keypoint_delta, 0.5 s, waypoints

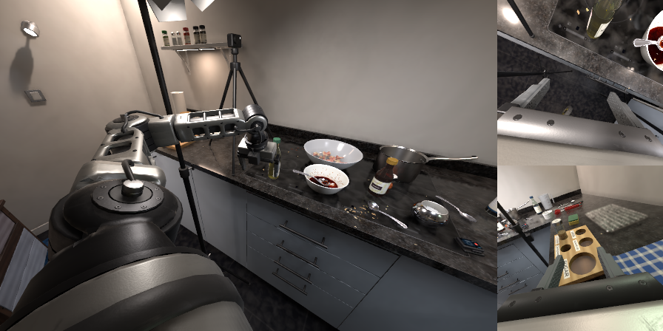R 472 342 -445, 75 31 58, 61 0 -79, 62. L 39 326 494, 11 95 29, 93 0 -36, 109. Base. Head 55 32. Camera 473, 0 53 85, 100 0 0

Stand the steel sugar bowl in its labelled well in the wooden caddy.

R500501499501499500501499500 L503500501498501499499500500 B517498363 E499500
